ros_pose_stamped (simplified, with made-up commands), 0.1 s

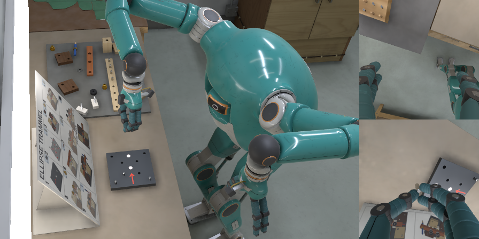R 467 -36 87, 16 18 -97, -16 98 15, 0, tips 0 -9 145, 12 9 147, -12 4 146. L 353 463 238, 0 0 -100, 0 -100 0, 126, tips 0 75 145, 12 -74 147, -12 -74 147. Base. Camera 929 986 1339, -37 -57 -73, -89 46 9
right_pose: {position: {x: 0.4673, y: -0.0357, z: 0.0868}, orientation: {x: -0.073, y: 0.990, z: 0.083, w: 0.086}}
right_gripper: {position: 0.0000}
right_thumb: {thumb_x: 0.0000, thumb_y: -0.0090, thumb_z: 0.1448}
right_index: {index_x: 0.0115, index_y: 0.0087, index_z: 0.1470}
right_middle: {middle_x: -0.0115, middle_y: 0.0043, middle_z: 0.1455}
left_pose: {position: {x: 0.3527, y: 0.4630, z: 0.2384}, orientation: {x: -1.000, y: 0.000, z: 0.000, w: 0.001}}
left_gripper: {position: 0.1261}
left_thumb: {thumb_x: 0.0000, thumb_y: 0.0751, thumb_z: 0.1455}
left_index: {index_x: 0.0115, index_y: -0.0741, index_z: 0.1465}
left_middle: {middle_x: -0.0115, middle_y: -0.0741, middle_z: 0.1465}
base: {forward: 0.0000, left: 0.0000, turn_left: 0.000}

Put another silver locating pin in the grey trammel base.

right_pose: {position: {x: 0.4758, y: 0.0148, z: 0.0876}, orientation: {x: -0.072, y: 0.990, z: 0.086, w: 0.086}}
right_gripper: {position: 0.0003}
right_thumb: {thumb_x: 0.0000, thumb_y: -0.0057, thumb_z: 0.1435}
right_index: {index_x: 0.0115, index_y: 0.0045, index_z: 0.1453}
right_middle: {middle_x: -0.0115, middle_y: 0.0048, middle_z: 0.1456}
left_pose: {position: {x: 0.3528, y: 0.4628, z: 0.2381}, orientation: {x: -1.000, y: 0.000, z: 0.000, w: 0.000}}
base: {forward: -0.0001, left: -0.0001, turn_left: 0.000}
